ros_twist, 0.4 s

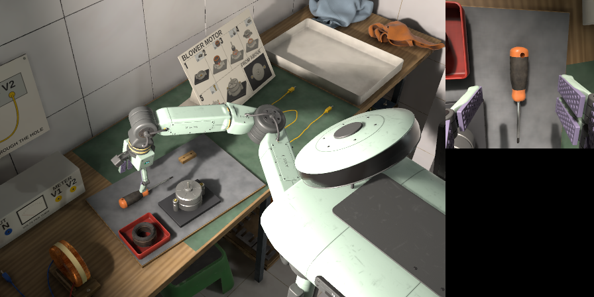R 735 184 988, 21 11 -97, 98 -2 21, 81. Base. Camera -247 676 2148, 54 -47 -70, -65 -76 0

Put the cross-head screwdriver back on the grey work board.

twist: {linear: {x: -0.047, y: -0.017, z: 0.119}, angular: {x: 0.15, y: -0.43, z: 0.00}}
gripper: {position: 0.102}
cmd_vel: {linear: {x: 0.000, y: 0.000}, angular: {z: 0.000}}
